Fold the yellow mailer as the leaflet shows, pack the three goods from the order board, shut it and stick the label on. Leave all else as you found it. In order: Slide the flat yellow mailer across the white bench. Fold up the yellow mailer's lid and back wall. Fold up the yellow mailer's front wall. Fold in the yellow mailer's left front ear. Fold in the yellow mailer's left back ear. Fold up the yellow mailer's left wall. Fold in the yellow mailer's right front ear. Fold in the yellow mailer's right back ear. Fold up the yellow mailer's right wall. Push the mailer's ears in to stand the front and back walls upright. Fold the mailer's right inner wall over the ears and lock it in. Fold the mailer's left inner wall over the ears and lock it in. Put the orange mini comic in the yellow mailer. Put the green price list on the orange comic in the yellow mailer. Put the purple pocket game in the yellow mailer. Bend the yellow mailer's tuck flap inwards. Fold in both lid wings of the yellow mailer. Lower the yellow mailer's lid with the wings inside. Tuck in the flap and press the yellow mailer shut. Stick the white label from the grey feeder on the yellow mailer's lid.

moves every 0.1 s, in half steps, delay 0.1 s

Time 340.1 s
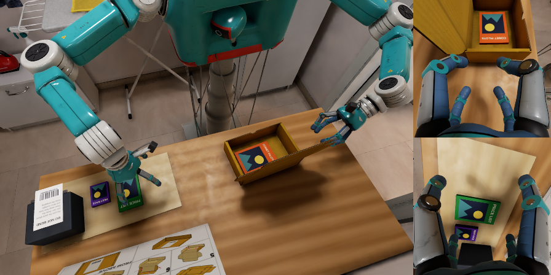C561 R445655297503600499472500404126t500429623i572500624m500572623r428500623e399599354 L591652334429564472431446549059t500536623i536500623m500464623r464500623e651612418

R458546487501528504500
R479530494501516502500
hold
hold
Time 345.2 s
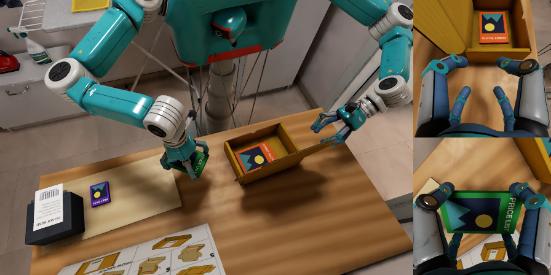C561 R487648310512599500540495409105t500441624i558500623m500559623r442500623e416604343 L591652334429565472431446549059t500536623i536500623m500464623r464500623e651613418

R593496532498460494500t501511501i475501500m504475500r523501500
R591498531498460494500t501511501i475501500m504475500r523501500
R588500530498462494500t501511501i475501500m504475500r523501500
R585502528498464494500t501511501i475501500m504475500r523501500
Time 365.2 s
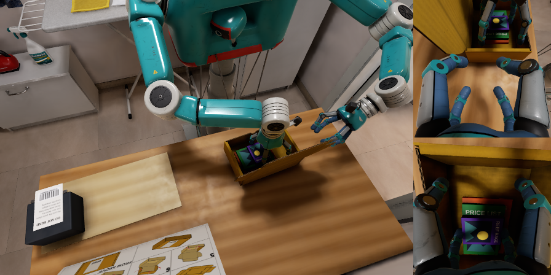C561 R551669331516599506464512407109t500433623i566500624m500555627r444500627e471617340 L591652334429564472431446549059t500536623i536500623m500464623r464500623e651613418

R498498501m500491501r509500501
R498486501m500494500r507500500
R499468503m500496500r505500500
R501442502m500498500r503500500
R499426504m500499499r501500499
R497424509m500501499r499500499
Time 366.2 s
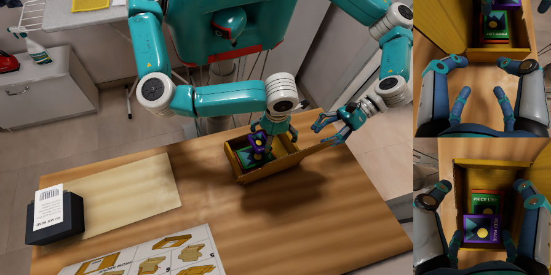C561 R549647330517598508464514408107t500440624i562500624m500561624r439500624e468607335 L591652334429564472431446549059t500536623i536500623m500464623r464500623e651613418

R441424438522504471500t500505499i489500499r497500499 L418470525480532477500i504500500m500496500
R454420437523504473500t500504500i489500500 L392472524473540471500r498500500
R468412437520504478500t500503500i489500500 L385484515471540472500
R469414439516504480500t500503500i488500500e492472494 L384492507472540474500
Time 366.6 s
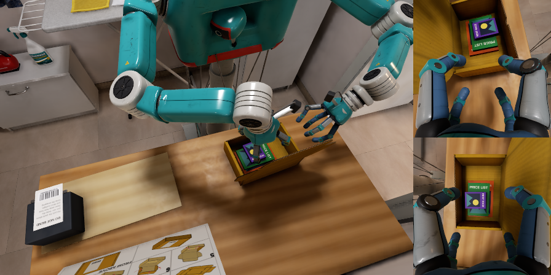C561 R538631317535591521466534412101t500451623i549500623m500566623r434500623e456603333 L576649338434571476436463567067t500540623i540500623m500460623r460500623e649609413

R461420439516504480500t500503500i488500500 L385496503474540473500
R462434437516504480500t500503500i488500500 L382498502473540471500
R478448429514504478500t500503500i490500500 L389500502474536473500
R512476435513502481500i495500500 L433500501484522484500
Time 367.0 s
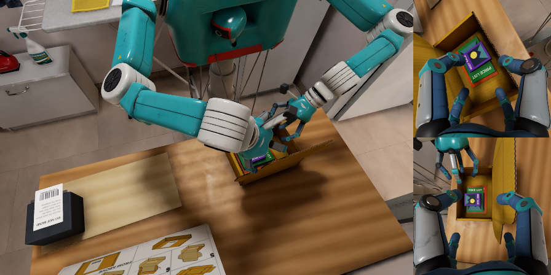C561 R531614304549581531469550419098t500454623i536500623m500566623r434500623e454596332 L551648338443579480455491589067t500540623i540500623m500460623r460500623e637606398

R537498447510502486500t500503500i496500500 L479498501
R533506472506502494500t500503500
R512502492t500503500
Rt500508500
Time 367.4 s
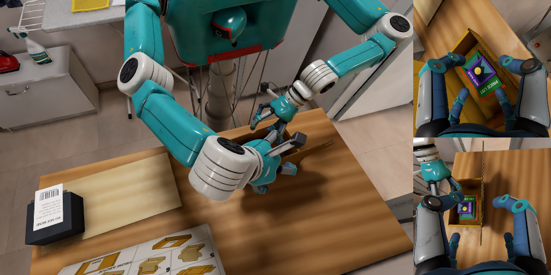C561 R536613293558573537474559423095t500458623i530500623m500566623r434500623e466590333 L543649338447582479464500593067t500540623i540500623m500460623r460500623e630605392

Rt500511500
Rt500511500
Rt500502499i494500498m500492501r510500501
Rt500502500i500500499m500498500r503500500
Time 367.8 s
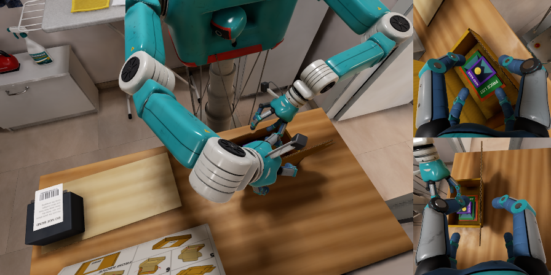C561 R536613293558573536474559424084t500468623i529500623m500566623r434500623e466590333 L543649338446582479464500593067t500540623i540500623m500460623r460500623e631605392

Rt500502500i501500500m500491499r510500500
R501496502m500490499r511500499
Rm500490500r511500500
Rm500488500r512500500
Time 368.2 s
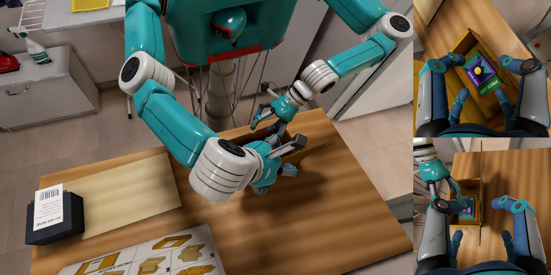C561 R536613293558573536473559424072t500471623i528500623m500557623r444500623e466590333 L543649338446582479463500593067t500540623i540500623m500460623r460500623e631605392

Rm500488500r512500500
Rm500489500r512500500
Rm500488500r512500500
Rm500488500r512500500
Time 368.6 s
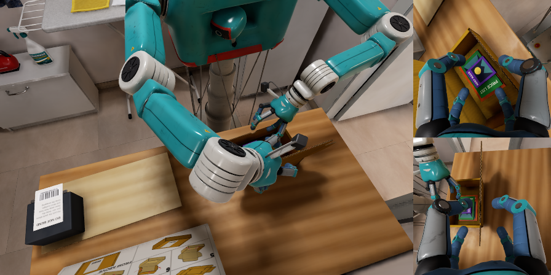C561 R536613293558573536473559424059t500471623i528500623m500544623r458500623e466589333 L543649338446582479463500593067t500540623i540500623m500460623r460500623e631605392

Rm500488500r510500500
Rt500505499i493500499m500495499r505500499
R507508508t500500501i501500500m500497500r503500500 L497510503
R521526518t500500501i500500501r501500500 L496530506
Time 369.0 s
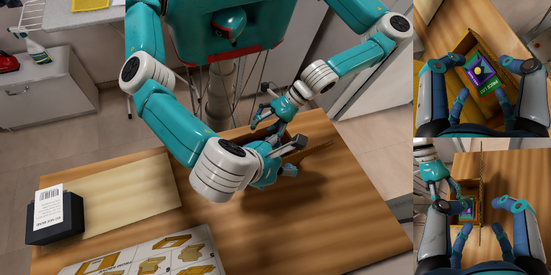C561 R536613293558573536473559424046t500472623i527500623m500531623r469500623e466589333 L543649338446582479463500593067t500540623i540500623m500460623r460500623e631605392

R527536523t500504500i496500500m500495500r504500500 L496542508500502500500
R525532519i495500500r505500500 L498538507
R520524514m500495500 L497526509
R512514511t500503500i497500500m500495500r504500500 L496512512
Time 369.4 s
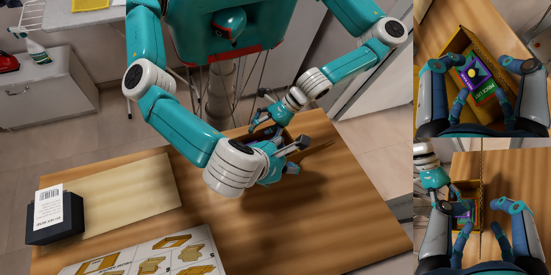C561 R541619296558573536473559424039t500476623i524500623m500528623r473500623e466595333 L542657339446582480464499593067t500540623i540500623m500460623r460500623e630609393

R506506506t500504500i495500500m500495500r505500500 L495502510
Rt500504500m500495500
Rt500505500i495500500m500495500r505500500
Rt500505500i495500500m500495500r505500500
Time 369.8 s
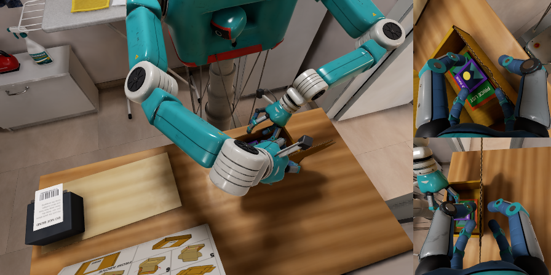C561 R543622297558573536474559423029t500480623i520500623m500523623r478500623e467597333 L542659341446582480464500593067t500540623i540500623m500460623r460500623e630611394

R499496503t500505500i495500500m500495500r505500500
Rt500505500i495500500m500495500r505500500
Rt500505500i495500500m500495500r505500500
Rt500505500i495500500m500495500r505500500
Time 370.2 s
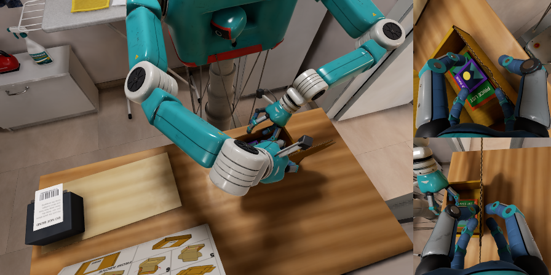C561 R543622297558573536474559423018t500486623i514500623m500517623r483500623e467597333 L542659341446582480464500593067t500540623i540500623m500460623r460500623e630611394

Rt500505500i495500500m500495500r505500500
Rt500505500i494500500m500494500r505500500
Rt500500499i499500500m500494500r505500500
Rt500499499m500494500r506500500
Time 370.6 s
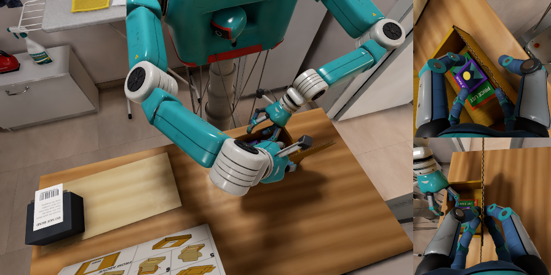C561 R543622297558573536474559423008t500491624i510500624m500512624r488500623e467597333 L542659341446582480464500593067t500540623i540500623m500460623r460500623e630611393

Rt500501499i497500498m500498499r503500499
Rt500509496i487500493m500491494r509500494
Rt500515492i479500487m500483488r517500488
Rt500517490i475500483m500477484r522500484
R497496505491500497500i476500484m500479485
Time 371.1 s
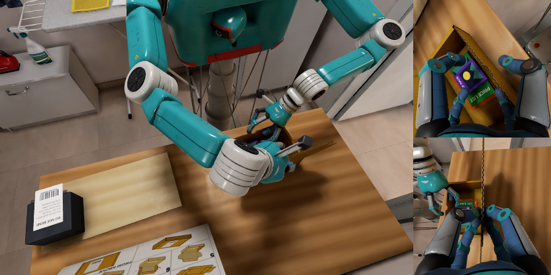C561 R543622297558573536473559423002t500492623i508500623m500508623r492500622e467597333 L542659341446582480464500593067t500540623i540500623m500460623r460500623e630611393

R496496512476500491500i477500485m500479486r520500486
R491498518459502484500
R491500522447500480500
R489504525439500476500e412560515
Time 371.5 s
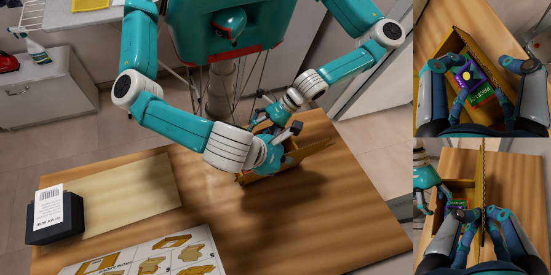C561 R542622299564574520477543413001t500493622i508500623m500508622r492500622e457602333 L542659341446582480464500593067t500540623i540500623m500460623r460500623e630611393

R488512527427500472500e408570527
R488518527420500470500e412578538
R490524527416500469500
R491528522415500467500
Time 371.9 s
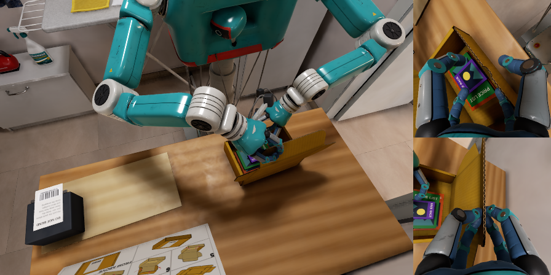C561 R541623304579559483481496402001t500494622i508500623m500508623r492500622e439615338 L542659341446582480464500593067t500540623i540500623m500460623r460500623e630610394

R493530517418500469500
R494532513423500471500
R496530508430500473500
R497526503442500477500e499576566
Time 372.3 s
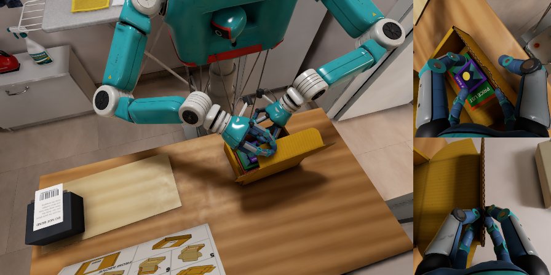C561 R539627307588522458475447419001t500493622i508500623m500508623r492500622e427633351 L542659341446582480464500593067t500540623i540500623m500460623r460500623e630611393

R498518501459502484500e508556550
R499508498485502494500e508526523
R501496496518500509500
R502484493545500521500 L501496497
